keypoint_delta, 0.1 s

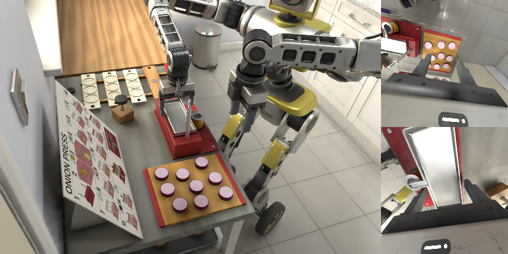R -7 714 871, 0 100 0, -95 0 -33, 92. L 165 529 621, 0 100 0, 33 0 -95, 62. Base. Camera 801, 4 67 74, 100 -6 0

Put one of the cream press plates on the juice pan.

R495472502482500493519500506 L485518497519500514495500493 B500500500
